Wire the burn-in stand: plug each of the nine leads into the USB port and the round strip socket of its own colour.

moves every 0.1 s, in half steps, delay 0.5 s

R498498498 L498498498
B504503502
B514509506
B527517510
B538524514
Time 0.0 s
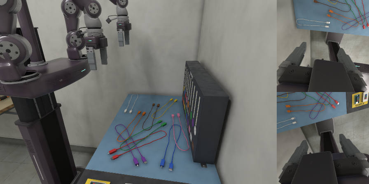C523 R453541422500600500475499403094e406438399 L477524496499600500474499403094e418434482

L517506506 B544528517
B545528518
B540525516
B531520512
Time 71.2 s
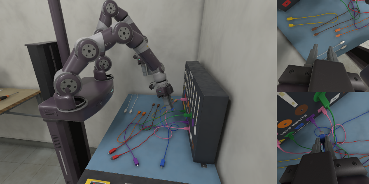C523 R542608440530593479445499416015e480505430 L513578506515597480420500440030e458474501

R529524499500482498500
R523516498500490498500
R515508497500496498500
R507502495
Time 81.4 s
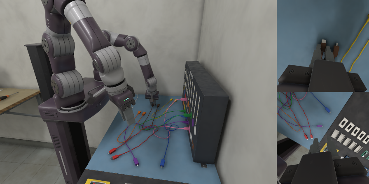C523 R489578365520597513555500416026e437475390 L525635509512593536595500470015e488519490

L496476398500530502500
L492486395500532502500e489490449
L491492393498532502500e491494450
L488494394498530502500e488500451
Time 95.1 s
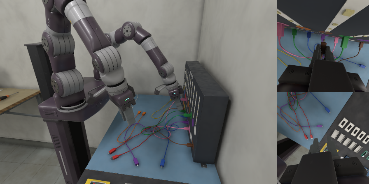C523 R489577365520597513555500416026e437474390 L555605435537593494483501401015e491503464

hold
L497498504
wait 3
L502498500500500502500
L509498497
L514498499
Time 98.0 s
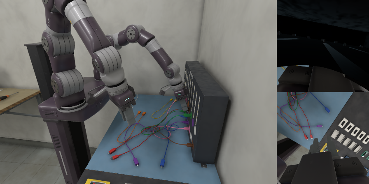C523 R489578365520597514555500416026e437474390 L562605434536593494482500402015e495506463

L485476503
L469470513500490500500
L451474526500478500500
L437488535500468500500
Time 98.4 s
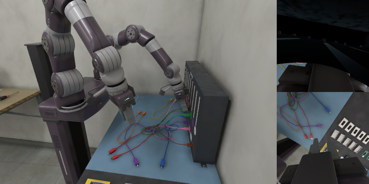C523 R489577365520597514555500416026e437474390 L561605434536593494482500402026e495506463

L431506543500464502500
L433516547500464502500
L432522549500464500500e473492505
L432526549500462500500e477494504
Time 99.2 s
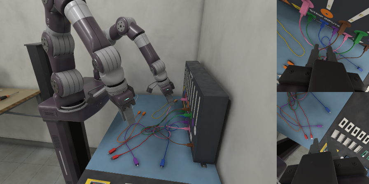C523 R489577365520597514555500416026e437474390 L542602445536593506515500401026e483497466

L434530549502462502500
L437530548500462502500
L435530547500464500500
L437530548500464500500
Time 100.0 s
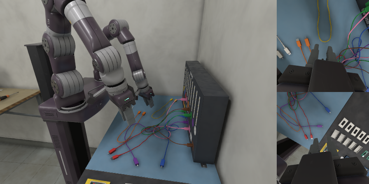C523 R489577365520597514555500416026e437474390 L514615466528593525566500425026e473500470

L474528520502478500500
L486524512502486500500
L493520505500492500500
L498514502
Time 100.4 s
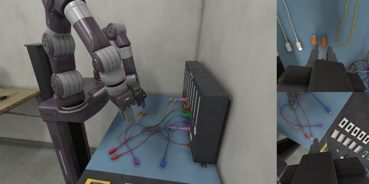C523 R489577365520597514555500416026e437474390 L501622476521593531583499445026e469504472

hold
hold
hold
hold
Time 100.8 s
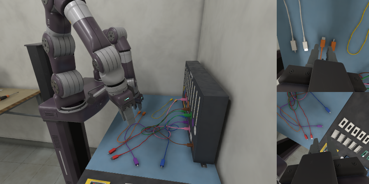C523 R489577365520597513555500416026e437474390 L496629479516592534591500458026e470510471

hold
L500498500
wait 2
L503508509
L506518513500498500500
L502522511
L499522504
L500520500
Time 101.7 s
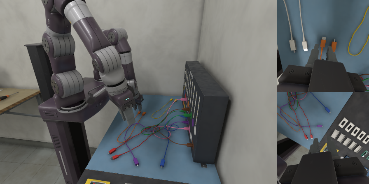C523 R489577365520597513555500416026e437474390 L496630479516593534591500458026e470510471

L500516500
L498512502
L498508500
L498504500
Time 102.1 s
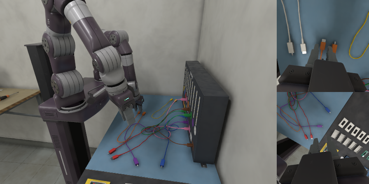C523 R489577365520597513555500416026e437474390 L497633481515593535591500459026e472513472

hold
L500502500498500502474
hold
hold
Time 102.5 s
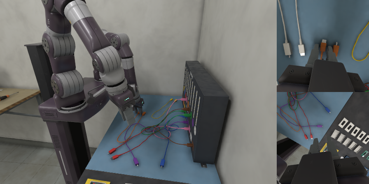C523 R489577365520597513555500416026e437474390 L497637481516592535591500459026e473517471

hold
hold
hold
L500486502
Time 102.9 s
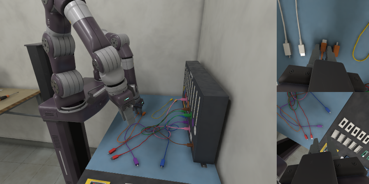C523 R489577365520597513555500416026e437474390 L497637481515593534591500459015e473517471

L500466502500504502500
L504450501503512509500
L508442503503522515500
L519442505503528517500
L533444510501530518500
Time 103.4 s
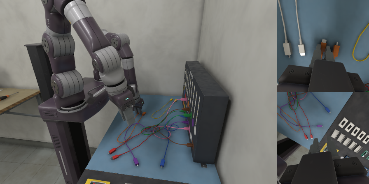C523 R489577365520597514555500416026e437474390 L497637481515593534591501459014e473517471

L548454517500532514500
Re500498500 L561466521496534509500e533470522
L569476524495534505500
L572484527494534501500
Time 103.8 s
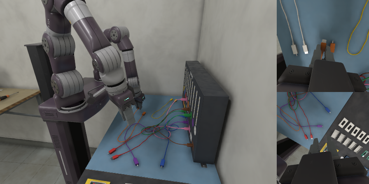C523 R489577365520597514555500416026e437474390 L499624481512594533583509446014e474505473

L577492526492536499500
L577496526492536499500
L576498528492536499500
L577498526492536499500
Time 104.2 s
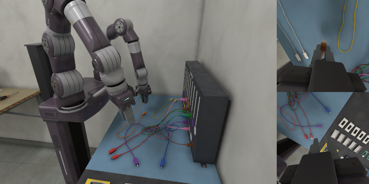C523 R489577365520597514555500416026e437474390 L510617485510595528568514428014e479498477

L577502524494534499500
L579504522494534497500
L578508520495536495500
L574512515494534491500
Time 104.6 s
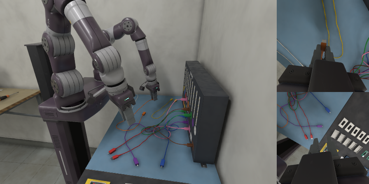C523 R489577365520597514555500416026e437474390 L528616491516597517544509410014e490497486

L567518510495532485500
L560522505497530481500
L554520504499526482500
L544520502500522486500
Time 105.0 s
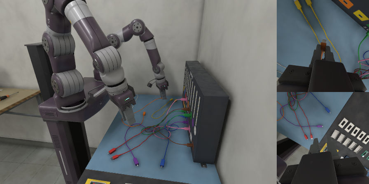C523 R489577365520597513555500416026e437474390 L543617495519598508522504402014e498499491

L537516498500520488500
L527512497499516492500
L519508495499510496500
L515506497
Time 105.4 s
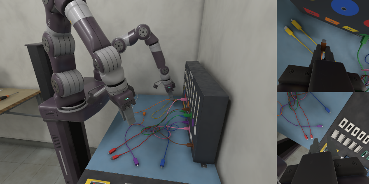C523 R489577366520597513555500416026e437474390 L558622497530596499498500400015e505506496

L507504497500502500500
hold
hold
hold
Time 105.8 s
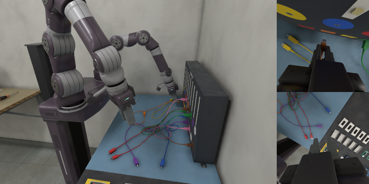C523 R489577366520597513555500416026e437474390 L566625496536593494484500401015e506514498

hold
hold
L498498500
hold
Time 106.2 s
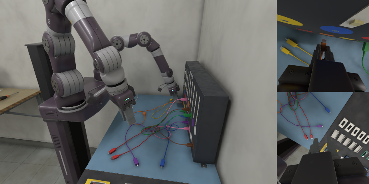C523 R489577366520597513555500416026e437474390 L567626496536593494483500401015e507516498

hold
L503496494500500502500
L506496491500502502500
L505498493500502502500
L509498497
L510498500
L511498498
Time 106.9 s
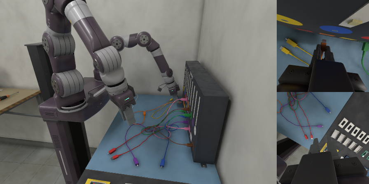C523 R489577366520597513555500416026e437474390 L568626495536593494483500401015e507515497

L511498498
L511498498
L516496499499500496500
L525496496499500494500
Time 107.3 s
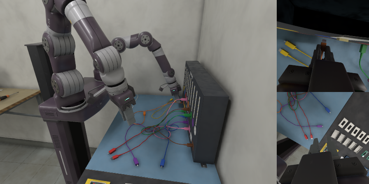C523 R489577365520597513555500416026e437474390 L569626494535594493482500402015e508516497

L531494495499500492500
L538492495500500490500
L538492495500500490500
hold
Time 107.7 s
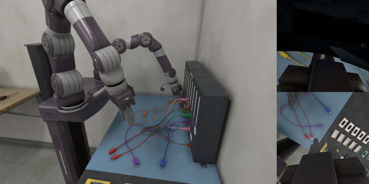C523 R489577366520597513555500416026e437474390 L571626494534594493482500402015e510517497

L521494498501500494500
L506496499500500498500
L502498500500500500500
L500498500
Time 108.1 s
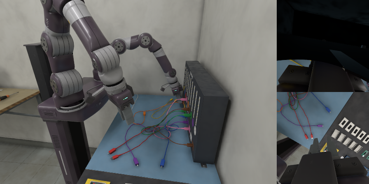C523 R488577366521597513555500416026e437474390 L572626494535593493482499402015e510518497

L498498500
hold
hold
L500498500500500500511
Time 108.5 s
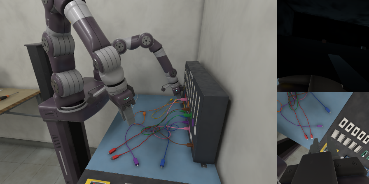C523 R489577366520597513555500416026e437474390 L573626494535593493482500402014e510518496

hold
hold
hold
L492490501
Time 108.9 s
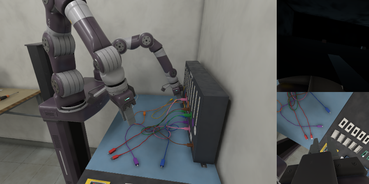C523 R489577365520597513555500416026e437474390 L573626494535593493482500402014e510517496

L484476501500496500500
L475466502500490502500
L468468498499480506500
L463476493500472512500
L457486490501468516500
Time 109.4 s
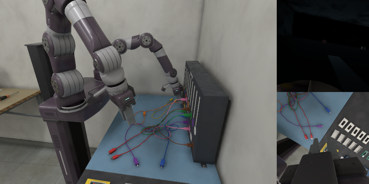C523 R489577365520597513555500416026e437474390 L573626494535593493482500402025e510517496

L453492490503466517500
L450496487505466515500
L448498487506466511500
L446500486507464507500
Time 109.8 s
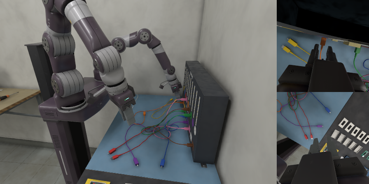C523 R489577366520597513555500416026e437474390 L568620494534594496491499400025e507510496

L448502485506464503500
L446504484506462501500
L446504484506462499500
L444504484508462499500e487496469
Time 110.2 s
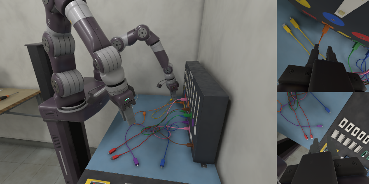C523 R489577365520597513555500416026e437474390 L557618491521598507519503402025e504505489

L446504484508464499500e489496472
L446504484506462499500e489500472
L446506486506462499500
L446506486508464501500
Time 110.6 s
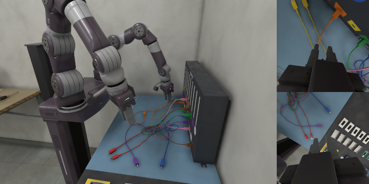C523 R489577365520597513555500416026e437474390 L547619489516597516542508409025e501504485

L446506486506464499500
L448508487507464497500
L450508487505464495500
L450508487504464489500
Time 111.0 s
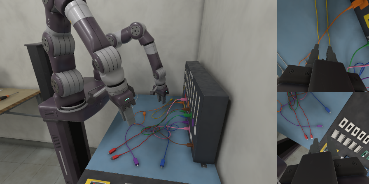C523 R489578365520597514555500416026e437474390 L535620485512596526565513425025e498503478

L450508487502466486500
L451508487500466486500
L455510488498468487500
L459514491498472489500
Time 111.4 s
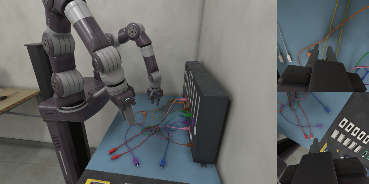C523 R489577365520597513555500416026e437474390 L522622481504594535585515450025e494504471

L469516492497476491500
L482518497499480496500
L490518500498486500500
L496514499498492500500
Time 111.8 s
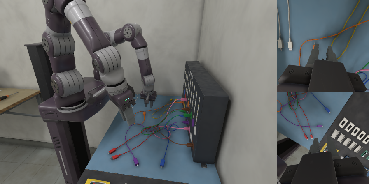C523 R489577365520597513555500416026e437474390 L513623479505592538596507471025e490505467

L498510502500496500500
L498504502
hold
hold
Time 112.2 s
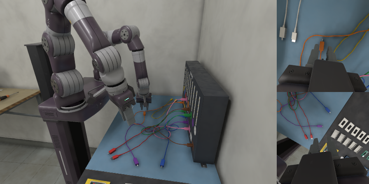C523 R489577365520597514555500416026e437474390 L506627477504592538599500490025e488508465

L500514500
L500528500
L500530500
L500524500
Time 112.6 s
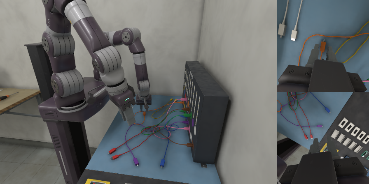C523 R489577365520597514555500416026e437474390 L506630477502593538600500494025e489510464

L498518502
L498510502
L498504502
hold
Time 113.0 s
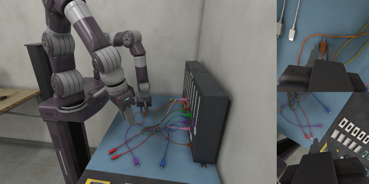C523 R489577365520597513555500416026e437474390 L506634476502593538600500494025e490513463

L498502502498500500474
hold
hold
L500502502
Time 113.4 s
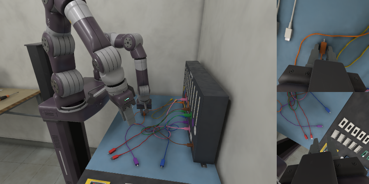C523 R489577365520597514555500416026e437474390 L506637476502593538600500494025e491517463

hold
hold
L500484502500502500500
L500466502500504500500
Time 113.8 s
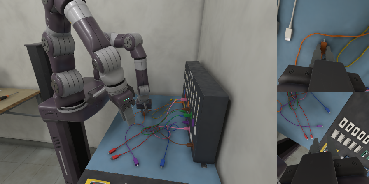C523 R489577365520597514555500416026e437474390 L506637476502593537600500494015e491517463

L500456500500514500500
L504456499500526500500
L514458492500532500500
L527464486500536500500
L534470482500536500500
L538476478500536500500
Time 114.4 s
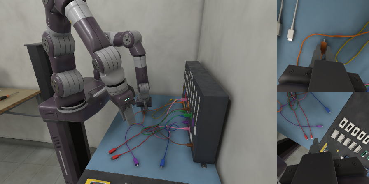C523 R489578365520597514555500416026e437474390 L506632476503593537600500491015e490513464

L541478477500536498500
L541478477500536498500
L538476478500534500500
L538478478498534500500
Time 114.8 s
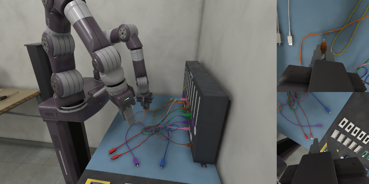C523 R489577365520597514555500416026e437474390 L512623473514593534593500463015e485504465

L540478479498536500500
L540476479500536500500
L538476478500534498500
L540476479498534498500
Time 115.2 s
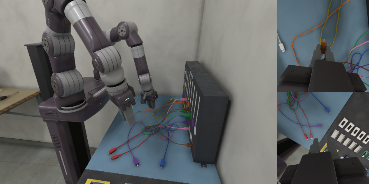C523 R489577365520597514555500416026e437474390 L521619468522593530579501439015e485502466

L538478478498536500500
L538478478500536500500
L540476479500536500500
L540476479500534500500
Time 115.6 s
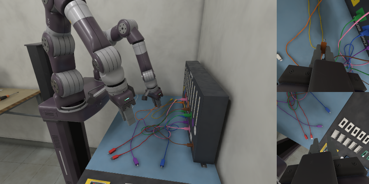C523 R489577365520597513555500416026e437474390 L529614463528593523562500422015e485500466

L540476479498534498500
L540476479498536498500
L538476478500536498500
L538480480500534500500
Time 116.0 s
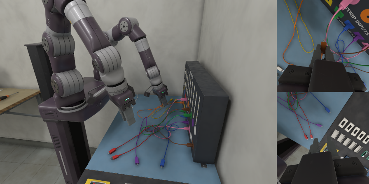C523 R489577365520597513555500416026e437474390 L539609458533593513535500406015e487497468

L537488484500530500500
L535496488500528498500
L528502493500524498500
L521504498500518498500
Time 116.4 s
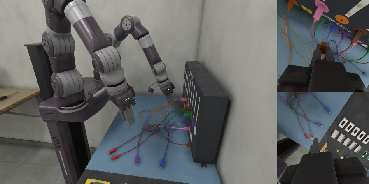C523 R489577365520597513555500416026e437474390 L548604452536593503509500400015e490495469

L514506500500510500500
L510504500500504500500
L504502501
L500500502
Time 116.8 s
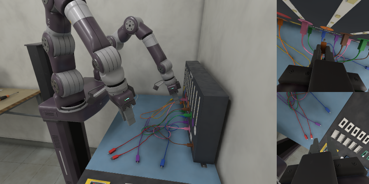C523 R489577365520597513555500416026e437474390 L555603449536593496490500401015e493497470

hold
hold
hold
hold
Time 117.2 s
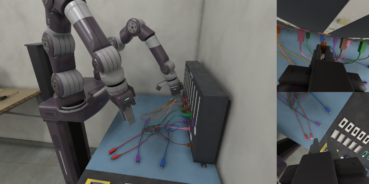C523 R489577365520597513555500416026e437474390 L559605449535593494483500401015e496499470

hold
hold
L497498504
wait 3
L504500503500502502500
L508502503
L510500502
